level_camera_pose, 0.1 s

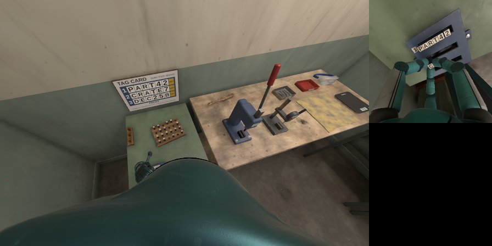R -208 790 137, 3 100 1, 74 -1 -67, 10, tips 0 -14 152, 11 7 153, -11 7 152. Base. Camera 858, 0 84 54, 100 0 0
R448698284503600501574499433010t500500500i500500500m500500500 B500500500

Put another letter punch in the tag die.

R448700284503600502574499433000t500506497i493496497m507496496
